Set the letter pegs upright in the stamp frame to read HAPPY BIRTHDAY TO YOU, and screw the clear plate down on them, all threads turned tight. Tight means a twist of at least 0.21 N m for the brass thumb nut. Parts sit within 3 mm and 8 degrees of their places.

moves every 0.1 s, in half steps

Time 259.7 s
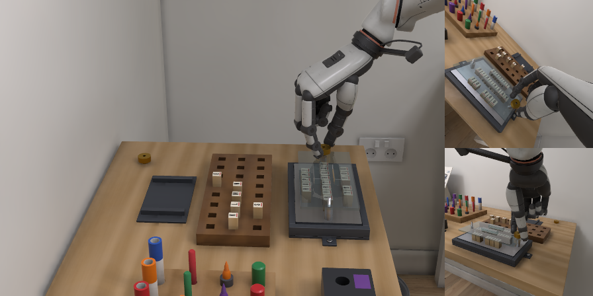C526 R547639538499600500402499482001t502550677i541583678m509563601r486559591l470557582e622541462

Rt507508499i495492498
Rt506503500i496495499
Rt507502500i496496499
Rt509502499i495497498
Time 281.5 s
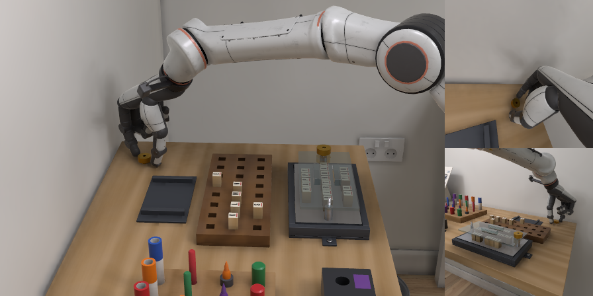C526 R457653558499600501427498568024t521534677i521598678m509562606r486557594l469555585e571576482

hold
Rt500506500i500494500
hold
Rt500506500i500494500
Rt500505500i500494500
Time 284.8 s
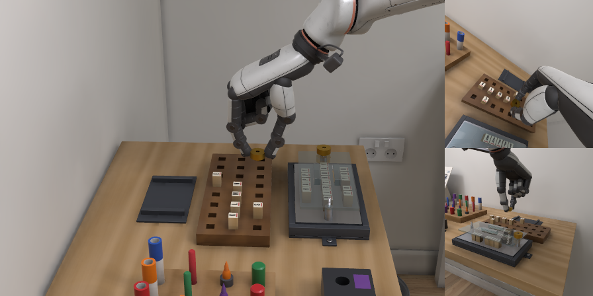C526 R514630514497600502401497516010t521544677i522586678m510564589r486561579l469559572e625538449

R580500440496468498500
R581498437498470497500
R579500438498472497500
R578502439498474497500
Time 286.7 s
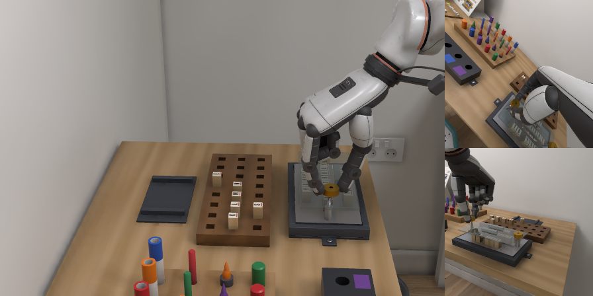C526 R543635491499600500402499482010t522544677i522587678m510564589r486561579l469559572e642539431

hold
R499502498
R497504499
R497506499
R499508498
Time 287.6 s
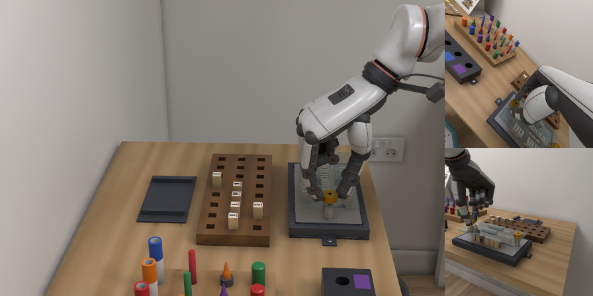C526 R543639491499600500402499482010t522544677i522587678m510564589r486561579l469559572e642539432

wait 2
Rt502520494i503482494
R500500500t501507498i501494498
Rt500499500i500501500
Rt500499500i500501500
Rt500498500i500501500
Rt500498500i499502500
Rt500496500i499503500
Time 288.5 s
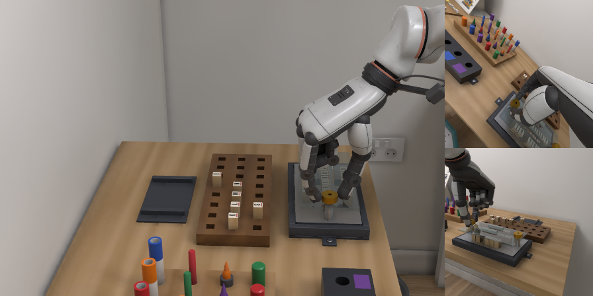C526 R543639491499600500402499482015t522541677i521590678m510564589r486561579l469559572e641539432

Rt500497500
Rt500499500i500502500m500500503r500497504l500499502
Rm499498510r500497509l501497508
Rt500501500m499499507r500498507l501498505
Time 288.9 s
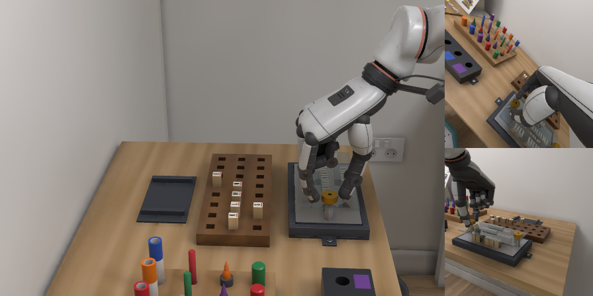C526 R543639491499600500402499482018t521539677i521593678m509563592r486558583l469558575e641539432

R502500499m499499510l501498508
R504502500m500500507r500500503l501499506
Rm500500507
Rr500500503
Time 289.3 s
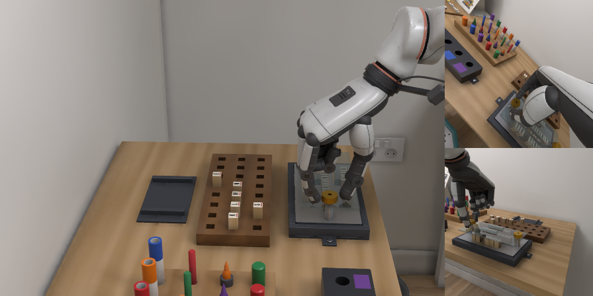C526 R544639491499600500402499482017t521540677i522593678m509562603r486558589l470555583e642539432

Rm500500503r500500503
Rr500500503
Rt500503500i500496500r500500503
Rt500505500i500494500
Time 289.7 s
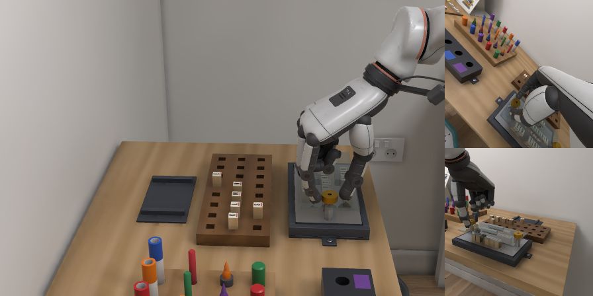C526 R544639491499600500402499482014t522541677i522592679m509561605r486557593l470556584e642539432

Rt500505500i501493500
Rt500505500i500498499
R500500500t499500500i501496499
Rt500503499i501492498m500500499r500500499
Rt500506498i501490498m500499495r500500496l501500496
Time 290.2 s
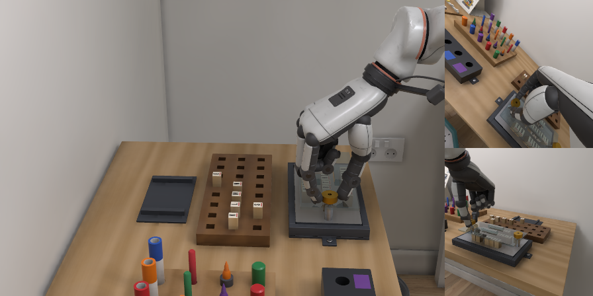C526 R543639491499600500402499482010t521544677i522589679m509562605r486557593l470556584e641539432

hold
Rm500500495r500500496l501501496
Rm500500495r500500496l501501496
Rr500500496
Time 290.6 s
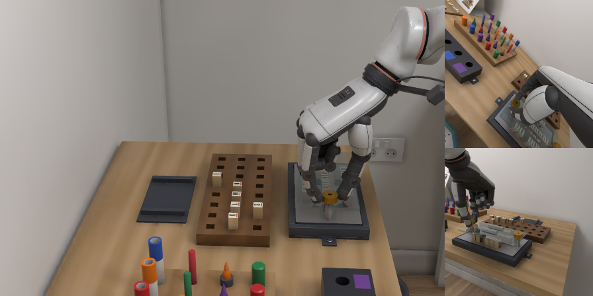C526 R543639491499600500402499482010t521544677i522589679m509561598r486557587l470557578e641539432

Rm500500496r500501496l500501497
Rm500500496r500501496l500501497
hold
Rm500501497r499501497l500501498
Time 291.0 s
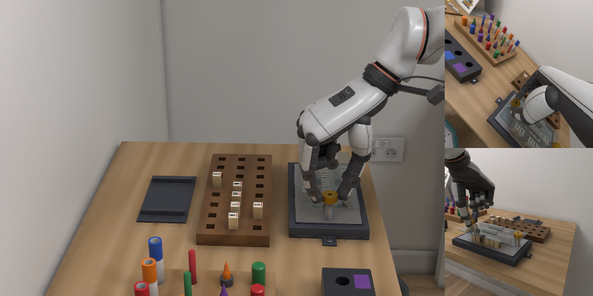C526 R543639491499600500402499482010t521544677i522589679m509562594r486558583l470558575e641539432

hold
Rt501506499m500502498r499502499
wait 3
Rt500502499i500498499m500500502r500499502l500500501
Rt500496500i500504500m500500503r500499503l500499503
Rt498495500i502504500m500500504r500499504
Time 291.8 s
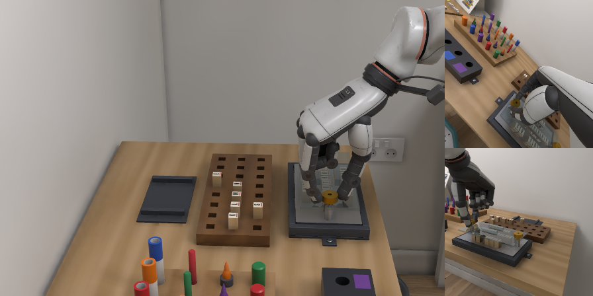C526 R543639491499600500402499482012t521543677i522590679m510564593r486559584l469558575e641539432

Rt492497500i508502500m500500504r500500503l501499503
Rt485503500i514497500m500500503r500500503l501500502
Rt483508500i516493500m500500503l501500502
Rt488510500i511491500r500500502l501500502
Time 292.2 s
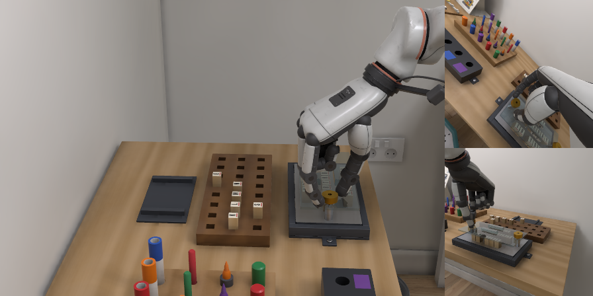C526 R543639491499600500402499482012t507544677i536589679m510564598r486559587l469557579e641539432

Rt496509500i503492500m500500502
Rt504509500i497492499r500500502
Rt507508499i495492498m500500502l500500501
Rt507504500i496494498
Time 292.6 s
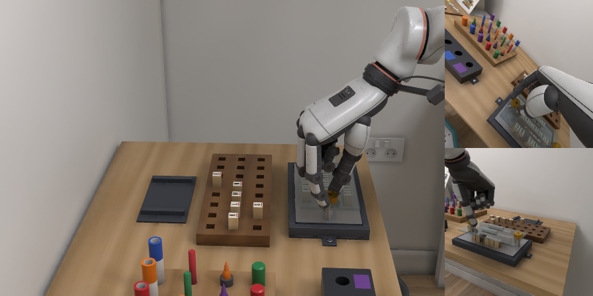C526 R543639491499600500402499482000t504553677i539582679m510564600r486559589l470557580e641539432

Ri496495498
Rt507501500i495496498
Rt509501499i494496498l501500501
Rt510501499i492496498r500499501
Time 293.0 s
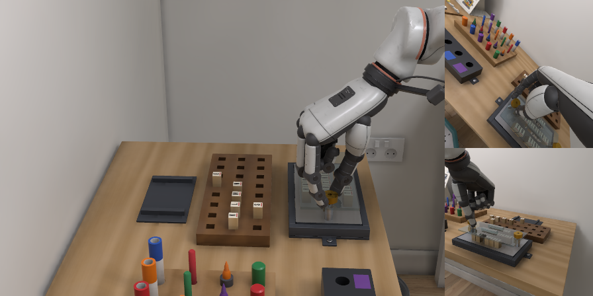C526 R543639491499600500402499482001t507552677i536584679m510564601r486559590l469557581e641539432

Rt511502499i492496498
Rt511503499i492495498m500500501
Rt511505498i494493498
Rt509506498i496493498
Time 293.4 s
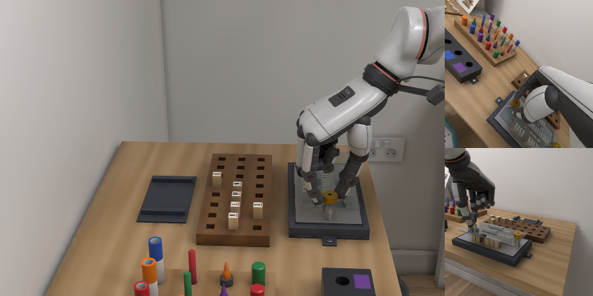C526 R543639491499600500402499482009t517546677i525589679m510564602r486558591l470557582e641539432

Rt504498499i497500499
R501498497498500501500t502495500i499503500
Rt501495500i500504500
Rt495497500i505502500
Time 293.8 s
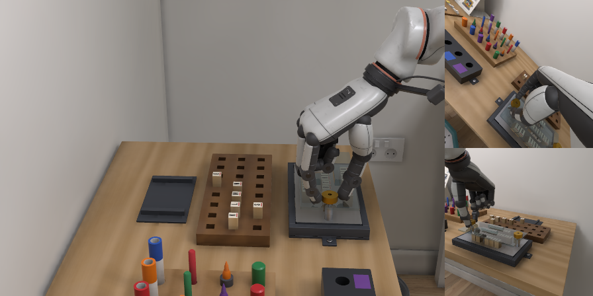C526 R543639491498600499402498482014t521542677i522591679m510564602r486558591l470557582e641539432

Rt488501500i512499500
Rt483506500i516494500
Rt485509500i514492500
Rt493509500i506492499
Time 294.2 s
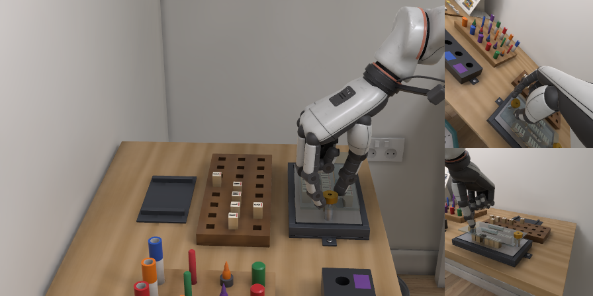C526 R543639491498600499402498482009t504545677i539587679m510564602r486558591l470557582e641539432

Rt501509500i499492499
Rt506509499i495491498
Rt507506500
Rt506503500i496495499
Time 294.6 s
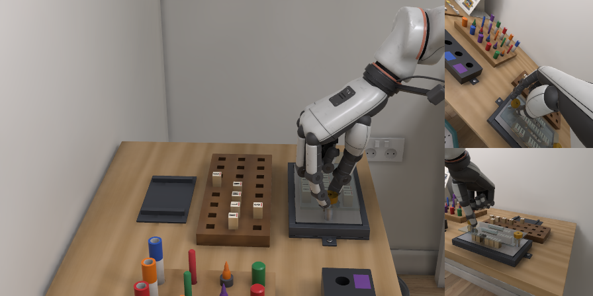C526 R543639491498600499402498482000t504553677i539581679m510564602r486558591l470557582e641539432

R501500502t507502499i495496498
Rt508502499i494497498
Rt510501499i493497498
Rt511502499i493496498
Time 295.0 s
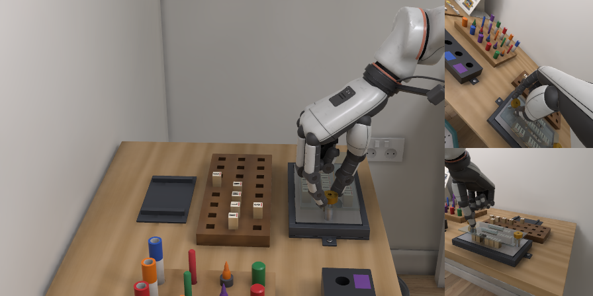C526 R543639491498600499402498482004t509549677i533586679m510564602r486558591l470557582e641539432

Rt511503499i492495498
Rt511505498i493494497
Rt509506498i494493498
Rt505499500i496500500
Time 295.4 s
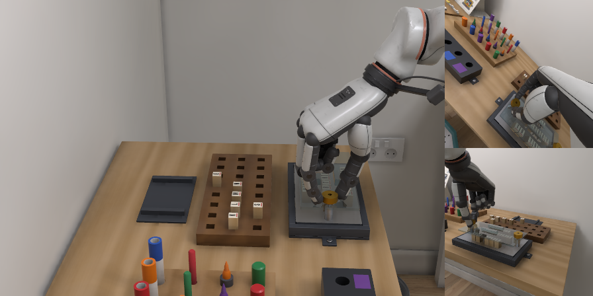C526 R543639491498600499402498482010t519545677i523589679m510564602r486558591l470557582e641539432

Rt503496500i499502500
Rt501495500i500504500
Rt498496500i503503500
Rt490499500i509500500
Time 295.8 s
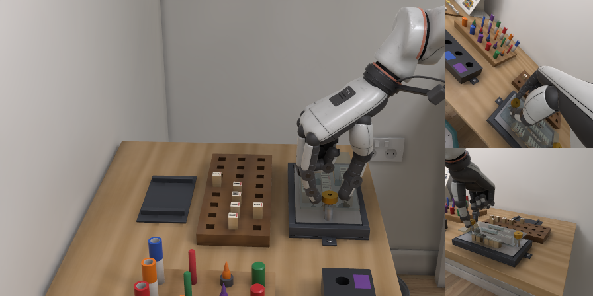C526 R543639491498600499402498482016t521541677i523593679m510564602r486558591l470557582e641539432

Rt484505500i515495500
Rt483509500i516492500
Rt490509499i510492499
Rt499509500i502492499
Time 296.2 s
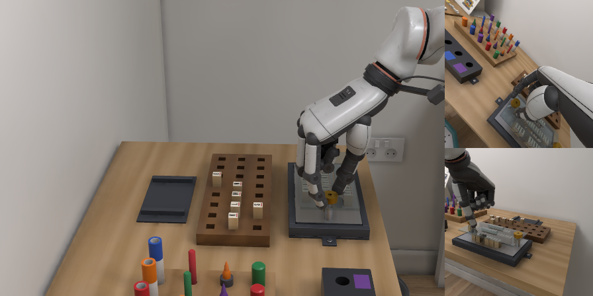C526 R543639491498600499402498482006t502548677i541585679m510564602r486558591l470557582e641539432

Rt505509499i496491498
Rt507508499i495491498
Rt506503500i495494499
Rt506502500i495495499
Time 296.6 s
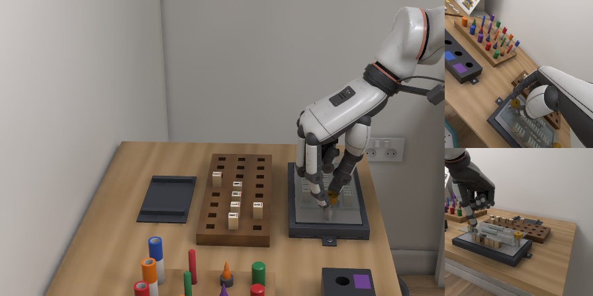C526 R543639491498600499402498482000t505553677i539582679m510564602r486558591l470557582e641539432

Rt507502500i494496498
Rt509501499i493496497
Rt511501499i493496498
Rt512502499i493495498
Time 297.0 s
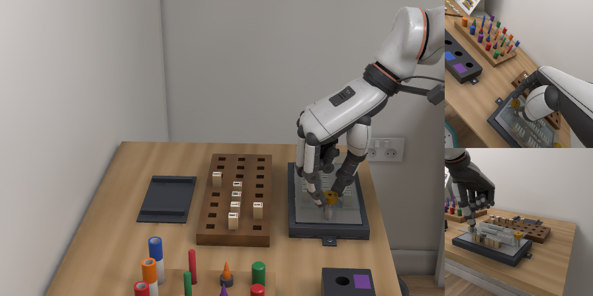C526 R543639491498600499402498482006t510548677i532587679m510564602r486558591l470557582e641539432

Rt511504499i493494498
Rt510505498i494493497
Rt508506498i496493498
Rt503498499i497501499
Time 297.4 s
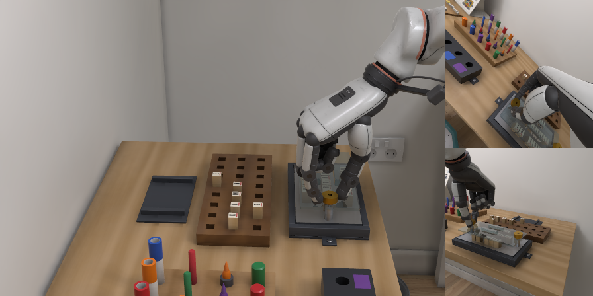C526 R543639491498600499402498482010t520545677i523589679m510564602r486558591l470557582e641539432

Rt501495500i498504500
Rt499495500i500504500
Rt493497500i506502500
Rt486502500i513498500
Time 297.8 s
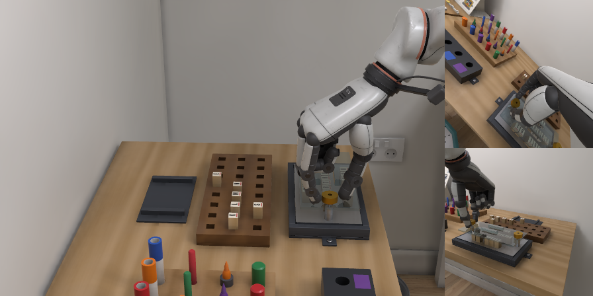C526 R543639491498600499402498482017t519540677i524593679m510564602r486558591l470557582e641539432

Rt483508500i517493500
Rt487510500i513491500
Rt495509499i505492499
Rt503509500i498492499
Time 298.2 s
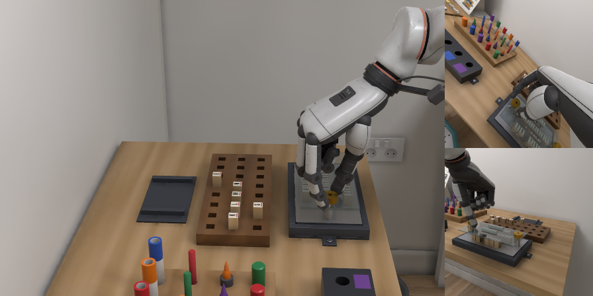C526 R543639491498600499402498482003t502549677i541584679m510564602r486558591l470557582e641539432

Rt507508499i495491498
Rt507505500i495493499
Rt506502500i495495499
Rt507502500i495495498
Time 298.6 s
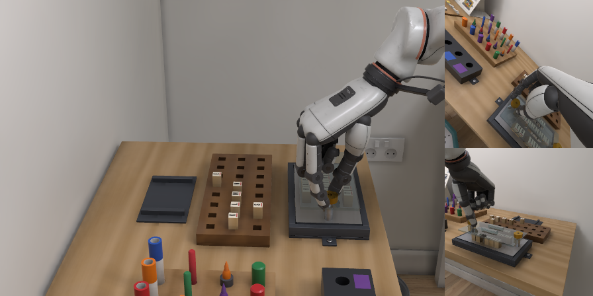C526 R543639491498600499402498482000t505553677i538583680m510564602r486558591l470557582e641539432

Rt508501499i494496497
Rt510501499i493496497
Rt511502499i492496498
Rt511503499i492495498
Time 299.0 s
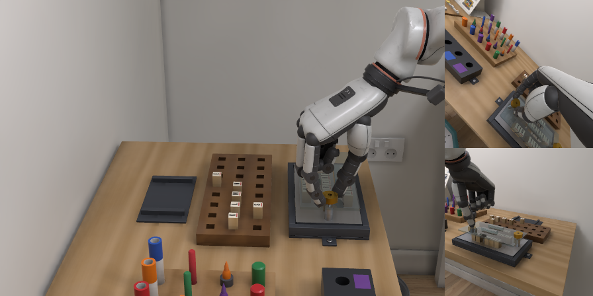C526 R543639491498600499402498482007t512548677i530587679m510564602r486558591l470557582e641539432

Rt510505498i493494498
Rt509506498i495493498
Rt504499500i497500500
Rt502496500i499503500
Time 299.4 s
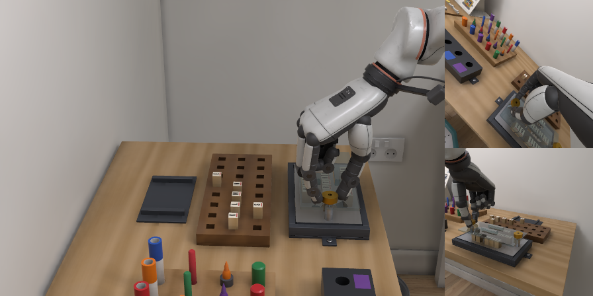C526 R543639491498600499402498482011t521545677i522589679m510564602r486558591l470557582e641539432

Rt501495500i500504500
Rt497496500i504503500
Rt489500500i511500500
Rt483506500i516495500
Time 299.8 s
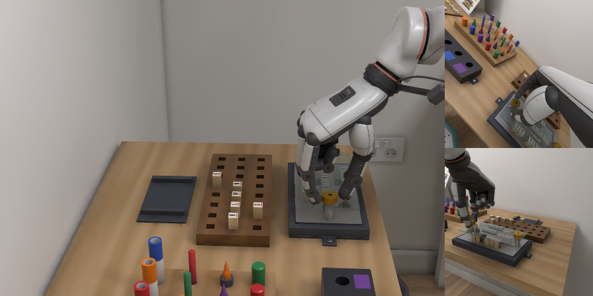C526 R543639491498600499402498482017t517540677i527593679m510564602r486558591l470557582e641539432

Rt484509500i515491500
Rt492509499i508491499
Rt500509499i500492498
Rt505509499i495492498
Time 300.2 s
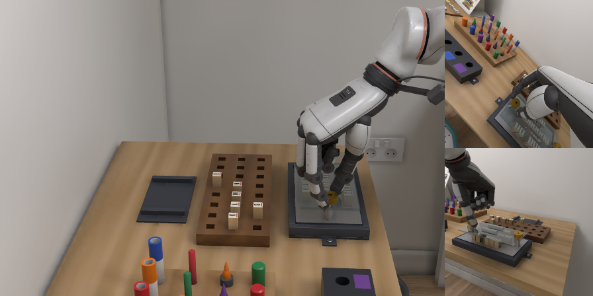C526 R543639491498600499402498482003t502549677i541583679m510564602r486558591l470557582e641539432

Rt507508500i495492499
Rt506503500i496494499
Rt507502500i496495499
Rt508501500i494496498
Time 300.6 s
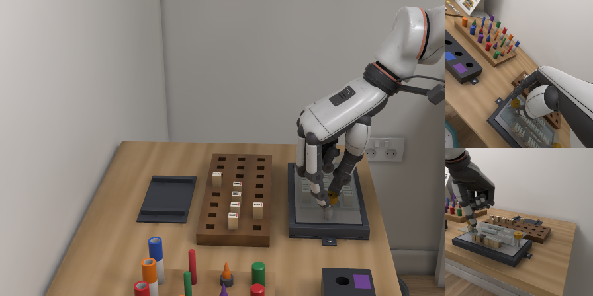C526 R543639491498600499402498482000t506552677i538582679m510564602r486558591l470557582e641539432

Rt509501499i493497498
Rt510502498i492497497
Rt511503498i492495497
Rt511504499i493494498
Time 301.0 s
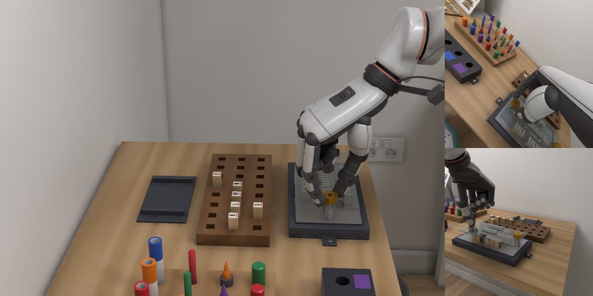C526 R543639491498600499402498482007t512548677i530587679m510564602r486558591l470557582e641539432

Rt510505498i494493498
hold
Rt503497500i498502500
Rt501495500i499504500
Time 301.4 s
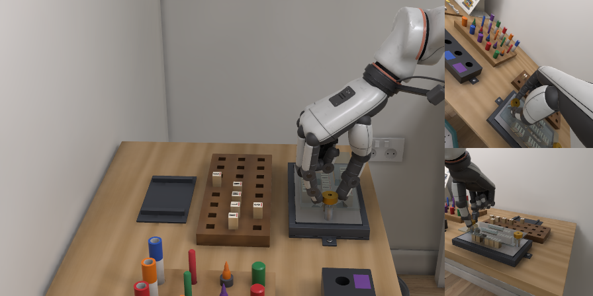C526 R543639491498600499402498482010t521545676i522589679m510564602r486558591l470557582e641539432

Rt499495500i502504500
Rt492498500i508501500
Rt485504500i514497500
Rt483508500i516492500
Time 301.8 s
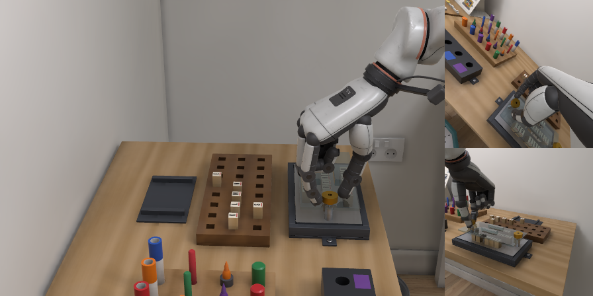C526 R543639491498600499402498482015t513541677i530592679m510564602r486558591l470557582e641539432

Rt489509500i511491500
Rt497509500i503492499
Rt504509499i497492498
Rt507509499i495492498
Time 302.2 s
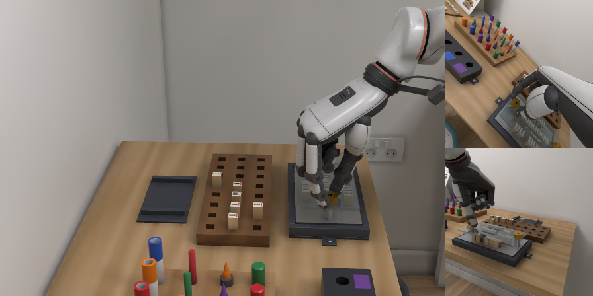C526 R543639491498600499402498482000t504552677i540582679m510564602r486558591l470557582e641539432

Rt506504500i495494499
Rt506502500
Rt507501500i495496498
Rt509501499i494496497
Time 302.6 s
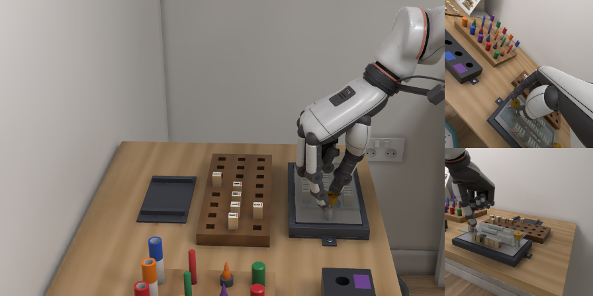C526 R543639491498600499402498482001t506552677i537583679m510564602r486558591l470557582e641539432

Rt510501499i492497498
Rt511502499i492496498
Rt511504499i492495498
Rt511505499i494493498
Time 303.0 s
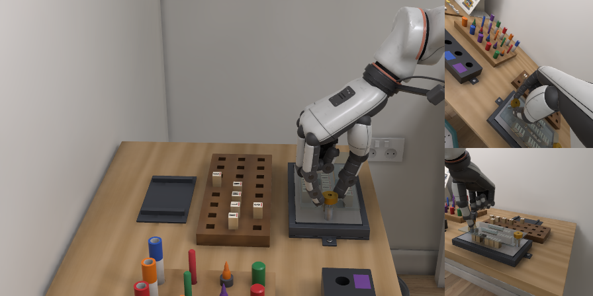C526 R543639491498600499402498482009t515546677i527588679m510564602r486558591l470557582e641539432

Rt509506498i496493498
Rt504498500i497500500
Rt502495499i499503499
Rt500495500i500504500
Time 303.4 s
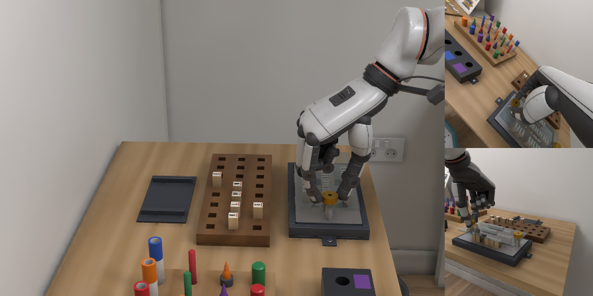C526 R543639491498600499402498482013t521543677i522590679m510564602r486558591l470557582e641539432

Rt495497500i505503500
Rt487501500i512499500
Rt483507500i517494500
Rt485509500i514491500
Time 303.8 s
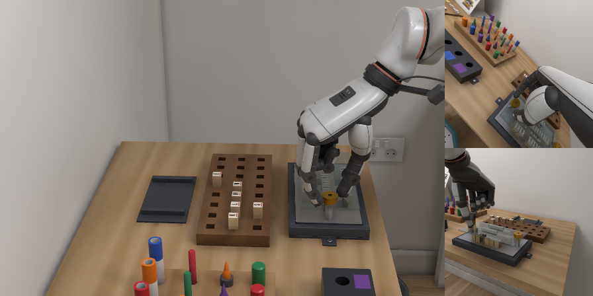C526 R543639491498600499402498482014t509542677i534591679m510564602r486558591l470557582e641539432

Rt493509500i506491500
Rt502509500i499492499
Rt507509499i495491498
Rt508505500i495493498
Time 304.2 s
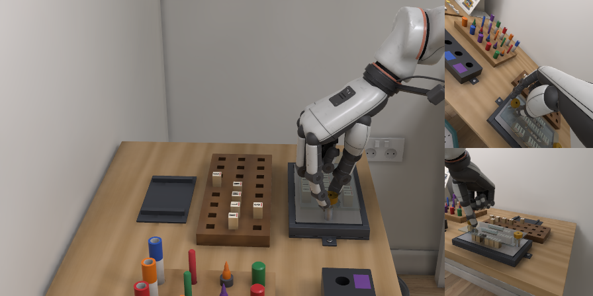C526 R543639491498600499402498482000t504552677i540582679m510564602r486558591l470557582e641539432

Ri496495498
Rt507502500i496495498
Rt508502499i494496498
Rt510501499i493496498
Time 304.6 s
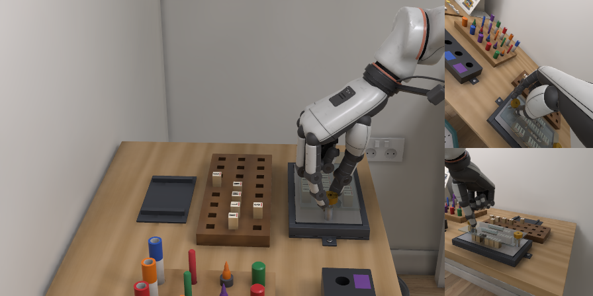C526 R543639491498600499402498482002t507551677i536584679m510564602r486558591l470557582e641539432

Rt511502499i492496498
Rt511503498i492495497
Rt511504498i493494497
Rt509505498i494493498
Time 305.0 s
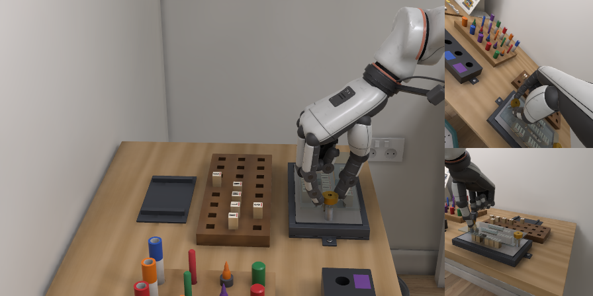C526 R543640491498600499402498482009t517546677i526589679m510564602r486558591l470557582e641539432

Rt505499500i496500500
Rt502497500i498502500
Rt502495500i500504500
Rt498496500i503503500
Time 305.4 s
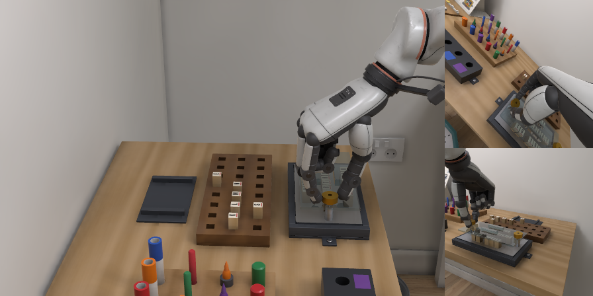C526 R543639491498600499402498482013t521543677i522591679m510564602r486558591l470557582e641539432

Rt490499500i509501500
Rt484505500i515496500
Rt483509500i515492500
Rt490509500i510491500
